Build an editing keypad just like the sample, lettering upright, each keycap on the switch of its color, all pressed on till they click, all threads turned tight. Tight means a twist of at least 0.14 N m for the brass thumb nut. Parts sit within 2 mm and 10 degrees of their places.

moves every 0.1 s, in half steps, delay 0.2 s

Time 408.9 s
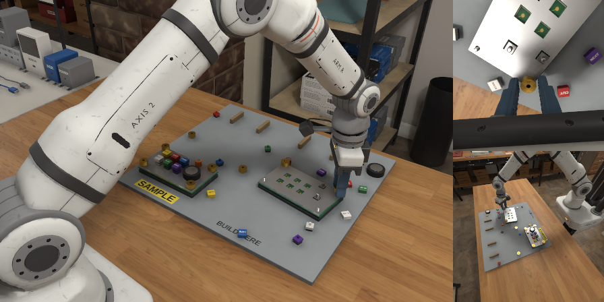C534 R562654435500600499499501600021e501536396

R500498500500500500500
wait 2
R500498500500546500500
R500498500500594500500
R500498500500618500500
R500498500500620500500
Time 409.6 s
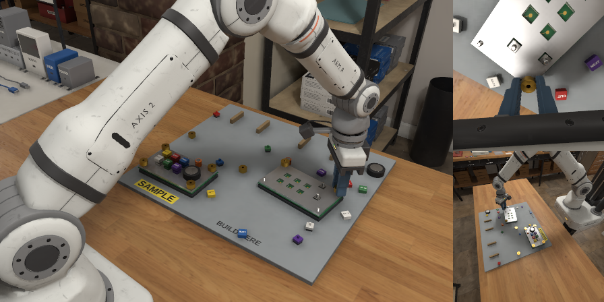C534 R562654435500600499504501600019e501536396

R500498500501620502500
R500498500501620502500
R500498500500620500500
R500498500500618500500
R500498500500618500500
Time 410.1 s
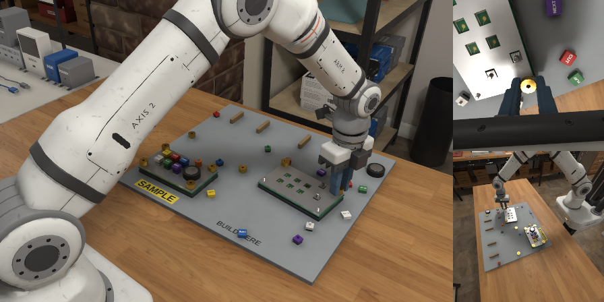C534 R562654435499600500589501546019e502536396

R500498500502620499500
R500498500500620500500
R500498500500620500500
R500498500501620502500
R500498500502620499500
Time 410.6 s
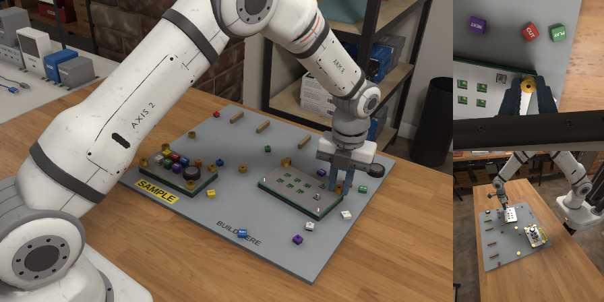C534 R562654435500600500584500445019e501536396

R500498500502618499500
R500498500502618499500
R502498499501620502500
R502498499501620502500
R502498499502620499500
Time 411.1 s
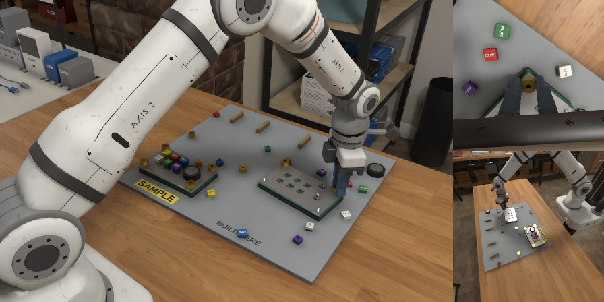C534 R562654435500600500494500400019e501536396

R500498500502620499500
R500498500502620499500
R500498500500620500500
R500498500500620500500
R500498500502620499500
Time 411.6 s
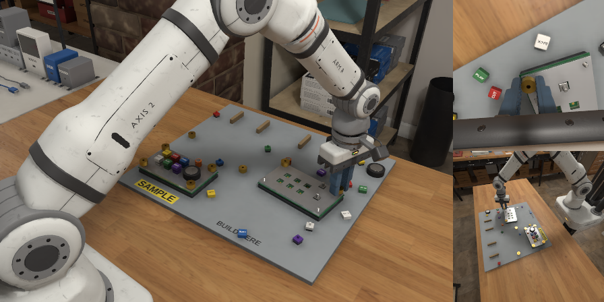C534 R562654435500600500410500457019e501536396

R500498500502618499500
R500498500500610500510
R500498500500572500508
R502498499500530500500
hold
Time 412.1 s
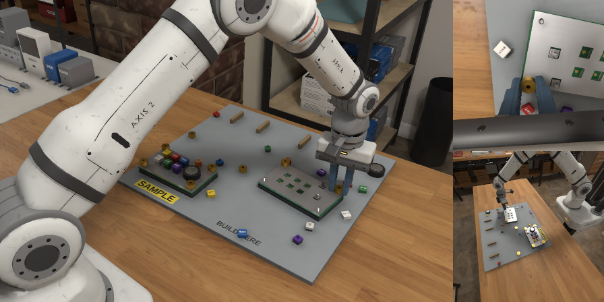C534 R562654435500600500417501556019e501536396

R500500500500492500500
R498500501500452500500
R498500501500410500500
R500500500500386500500
R500500500500382500500
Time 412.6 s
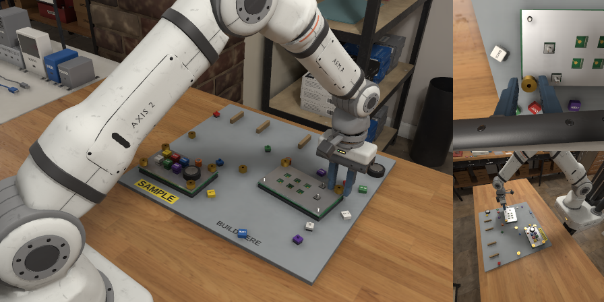C534 R562653435501600500417501557027e501536396

R499500498500380500500
R499498498500380500500
R500498500500380500500
R500500500500382500500
R500500500500382500500
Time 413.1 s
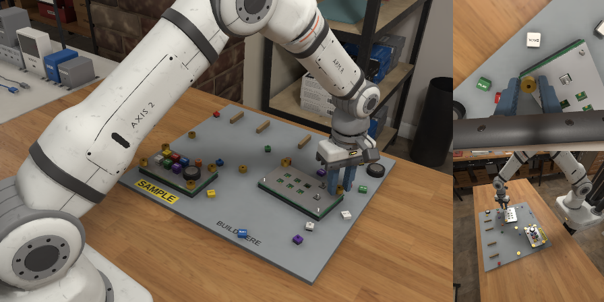C534 R562653435500600500409500458027e501536396

R500500500499380498500
R500500500499380498500
R499500498500380500500
R499500498500380500500
R500498500500380500500
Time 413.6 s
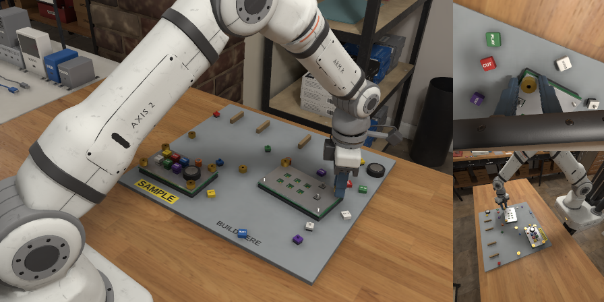C534 R562654435500600501492501400027e501536396

R500498500499382498500
R500500500499382498500
R499500498500380500500
R500500500498380501500
R500500500499380498500
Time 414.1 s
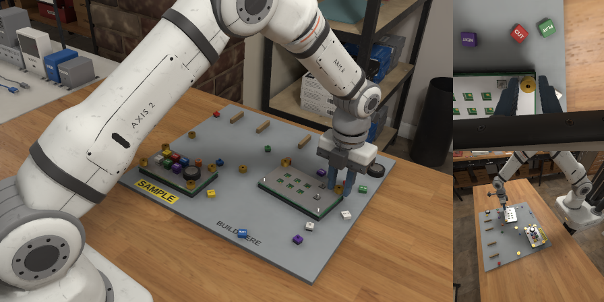C534 R562653435500600500583500444027e501536396

R500500500499380498500
R500498500500380500500
R500498500500382500500
R500500500500382500500
R500498500499380498500
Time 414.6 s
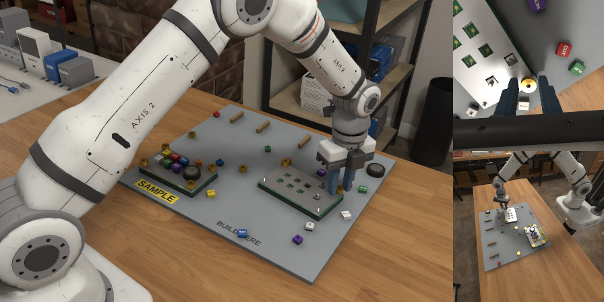C534 R562653435499600499589501545027e501536396

R500500500500380500500
R500500500500388500483
R500500500500428500500
R500498500
R500498500500496500500
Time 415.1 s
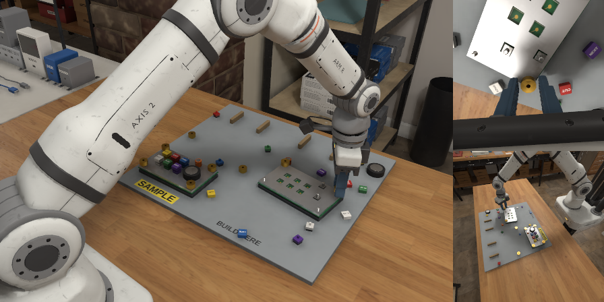C534 R562654435500600499499501600027e501536396

hold
hold
hold
hold
R500500500500546500500
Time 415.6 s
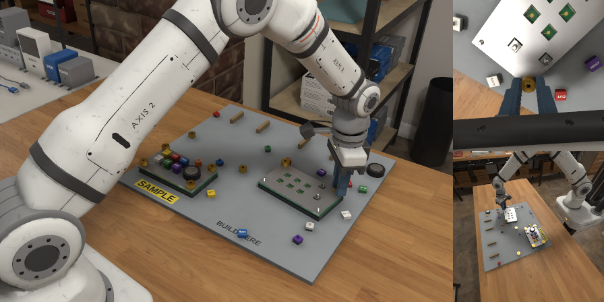C534 R562653435500600499494501600019e501536396

R500500500500594500500
R500500500500618500500
R500500500500618500500
R500500500500620500500
R500500500502620499500
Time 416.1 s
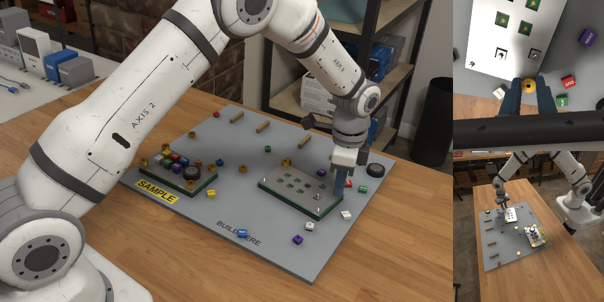C534 R562653435500600499545501589019e501536396

R500500500502620499500
R500500500500618500500
R500498500500620500500
R500498500501620502500
R500498500501620502500
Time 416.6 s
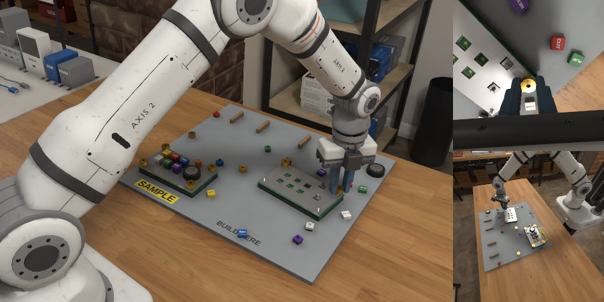C534 R562654435499600500600501505019e501536396

R500498500500618500500
R501498502502620499500
R501498502502620499500
R501498502502620499500
R502498499501618502500
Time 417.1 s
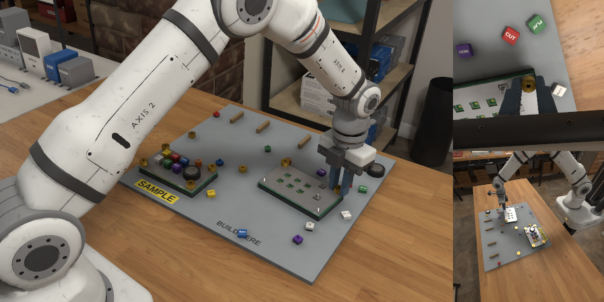C534 R562654435499600500554500416019e501536396

R502498499503618500500
R502498499502620499500
R502498499500620500500
R502498499500620500500
R502498499500620500500
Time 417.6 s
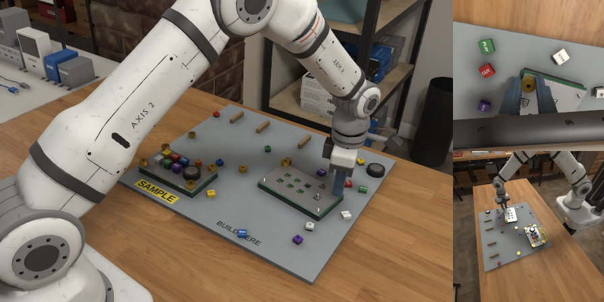C534 R562654435500600501453500412019e501536396

R502498499500620500500
R502498499500618500500
R502498499500618500500
R502498499500620500500
R502498499500612500510
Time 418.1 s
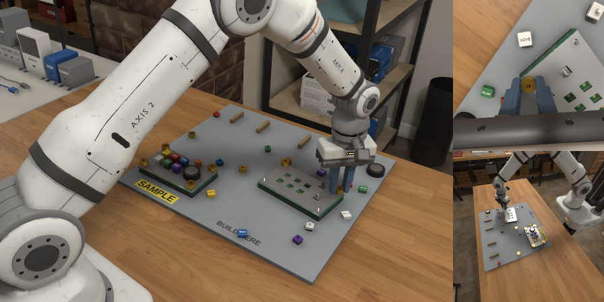C534 R562654435500600500400500508019e501536396

R502498499500572500508
R502498499500530500500
hold
R497500500500492500500
R497500500500452500500
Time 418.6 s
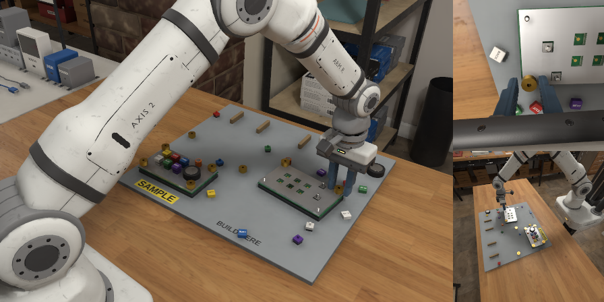C534 R562653435500600500425500566028e501536396

R499500498500410500500
R500500500500386500500
R500500500500380500500
R500500500500380500500
R500500500499380498500
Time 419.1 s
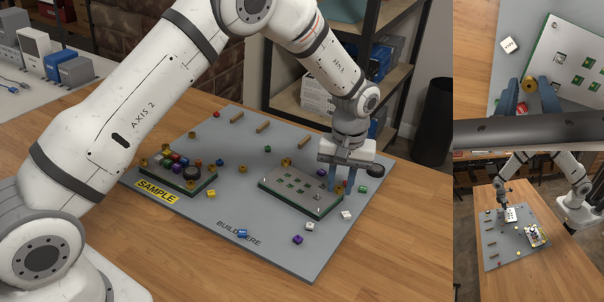C534 R562653435500600500402500520027e501536396

R500500500500380500500
R498498501500380500500
R499498498500382500500
R499500498500382500500
R500500500500380500500
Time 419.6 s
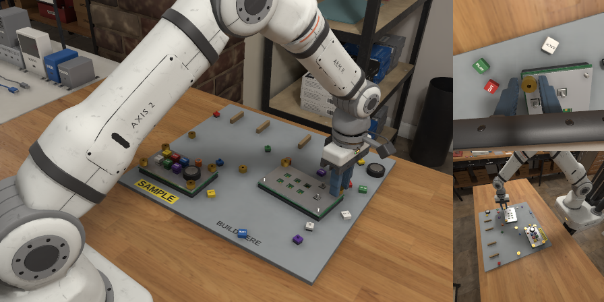C534 R562654435500600501435501424027e501536396

R500500500500380500500
R500500500499380498500
R499500498499382498500
R500500500500380500500
R500498500500380500500
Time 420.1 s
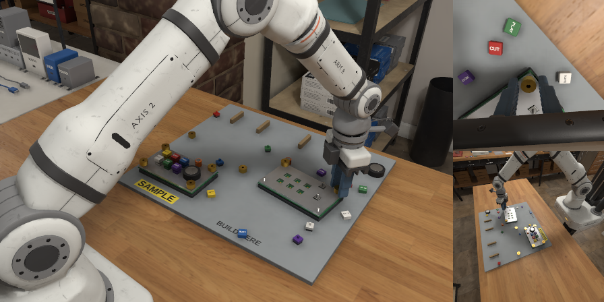C534 R562653435500600501534501406027e501536396

R500498500499380498500
R500498500499382498500
R500500500500382500500
R500500500500380500500
R499500498499380498500
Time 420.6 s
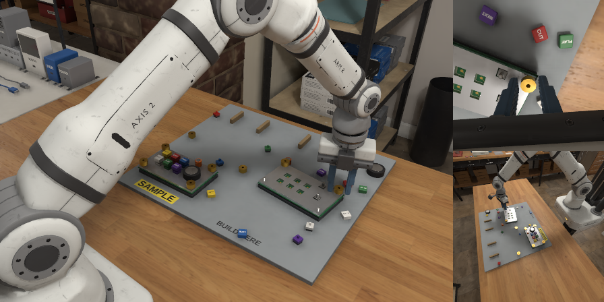C534 R562653435500600500599500483027e501536396

R500498500499380498500
R500500500500380500500
R500500500500380500500
R500500500500382500500
R500498500499390498483
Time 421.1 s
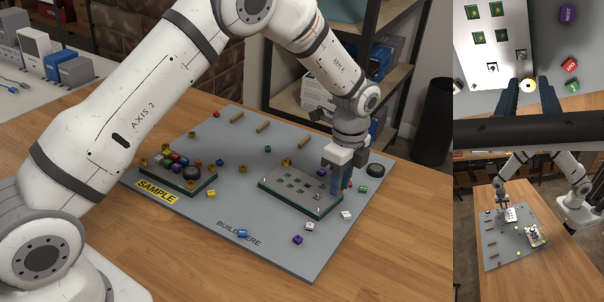C534 R562654435500600499554501584027e501536396

R500500500500428500500
R500500500500470500500
hold
hold
hold
